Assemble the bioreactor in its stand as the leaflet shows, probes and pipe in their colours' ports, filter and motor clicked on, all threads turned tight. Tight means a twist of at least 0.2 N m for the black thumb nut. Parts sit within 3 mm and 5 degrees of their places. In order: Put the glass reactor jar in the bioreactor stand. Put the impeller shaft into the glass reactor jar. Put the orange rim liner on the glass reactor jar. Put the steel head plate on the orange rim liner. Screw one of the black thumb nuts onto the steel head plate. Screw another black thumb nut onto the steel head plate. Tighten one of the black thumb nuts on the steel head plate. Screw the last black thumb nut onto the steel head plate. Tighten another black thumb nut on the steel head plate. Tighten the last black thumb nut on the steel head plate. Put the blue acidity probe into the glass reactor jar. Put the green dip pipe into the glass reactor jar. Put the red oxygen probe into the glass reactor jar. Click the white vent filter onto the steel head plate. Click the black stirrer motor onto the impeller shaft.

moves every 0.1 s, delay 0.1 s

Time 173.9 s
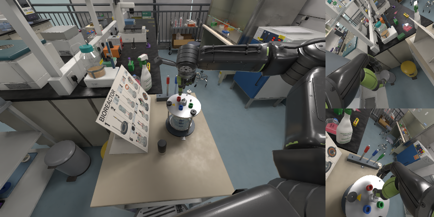C546 R527588370500600500520500598038t515520624i524573625m506574625r490540566l479539559e593533314 L382539301500600500526500403032t515477624i521429625m504430625r488429621l473428609e369547232 E485546

R530500523500481501500
R530503522500481500500
R527509520501482500500e517509489
R522516517501482501500
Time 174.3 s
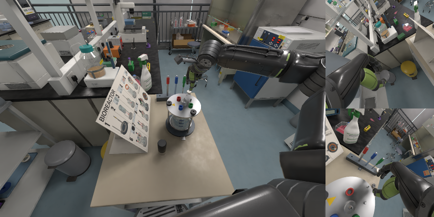C546 R539590380500600500492500600038t515520624i524573625m506574625r490540566l479539559e603538308 L382539301500600500526500403032t515477624i521429625m504430625r488429621l473428609e369547232 E485546

R517524513500482501500
R514532509500482500500
R512535508501481500500
R512535508501481500500
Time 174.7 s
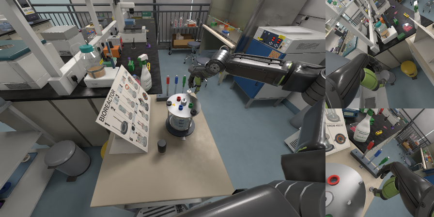C546 R546603385500600500465500594038t515520624i524573625m506574625r490540566l479539559e607545306 L382539301500600500526500403032t515477624i521429625m504430625r488429621l473428609e369547232 E485546

R512535508500482501500
R511535508500482501500
R511535508500481500500
R511535508501481500500
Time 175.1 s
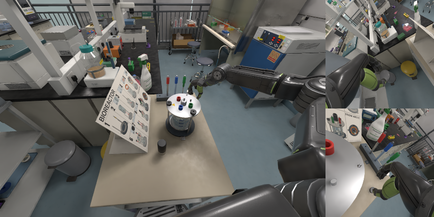C546 R551619389500600499441501581038t515520624i524573625m506574625r490540566l479539559e605553308 L382539301500600500526500403032t515477624i521429625m504430625r488429621l473428609e369547232 E485546

R510532507501483501500
R509527506501485501500
R507519504501489500500
R504513503500492500500
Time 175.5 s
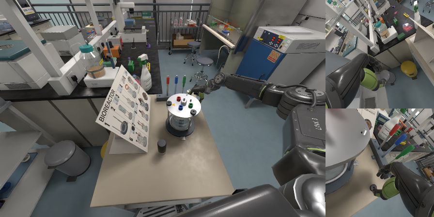C546 R555631392500600500426500567038t515520624i524573625m506574625r490540566l479539559e601562310 L382539301500600500526500403032t515477624i521429625m504430625r488429621l473428609e369547232 E485546

R502506501
hold
hold
hold
hold
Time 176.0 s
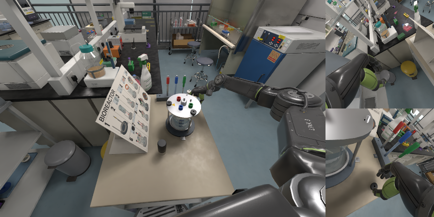C546 R555633393499600499423500564038t515520624i524573625m506574625r490540566l479539559e600563311 L382539301500600500526500403032t515477624i521429625m504430625r488429621l473428609e369547232 E485546

R504504499501500499500e499499501
R507510500e498503500
R507514500e496507502
R503516499
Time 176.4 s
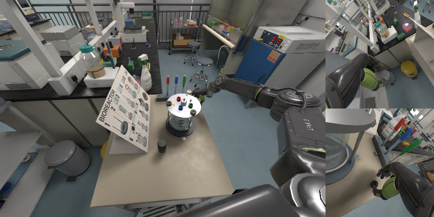C546 R557638393500600500423500564038t515520624i524573625m506574625r490540566l479539559e600565311 L382539301500600500526500403032t515477624i521429625m504430625r488429621l473428609e369547232 E485546

R501514499
R500509499
R500504499
hold
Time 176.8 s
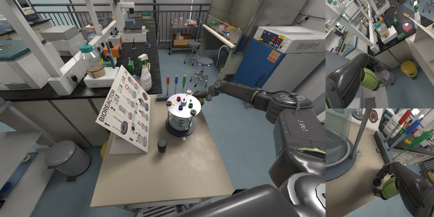C546 R558642393501600500423500564038t515520624i524573625m506574625r490540566l479539559e598567312 L382539301500600500526500403032t515477624i521429625m504430625r488429621l473428609e369547232 E485546

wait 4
R500498499
hold
hold
hold
Rt500505500i500496500m500496500
hold
Rt500505500i500496500m500496500
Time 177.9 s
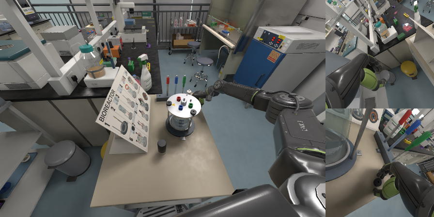C546 R557642393501600500423500564034t515522624i524571625m506572625r490540566l479539559e599567312 L382539301500600500526500403032t515477624i521429625m504430625r488429621l473428609e369547232 E485546

Rt500504500i500496500m500496500
Rt500504500i500496500m500496500
Rt500504500i500496500m500496500
Rt500504500i500496500m500496500
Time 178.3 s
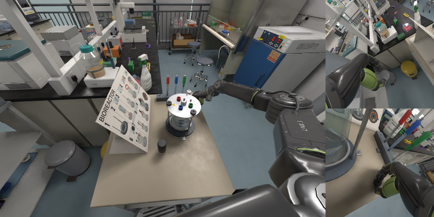C546 R557642393501600500423500564024t515527624i524566625m506567625r490540566l479539559e599567312 L382539301500600500526500403032t515477624i521429625m504430625r488429621l473428609e369547232 E485546

Rt499500500i499500500m500496500
Rm500496500
Rt500506498i499497499m500499499
Rt501516496i499493498m500496498r500500498l500500498
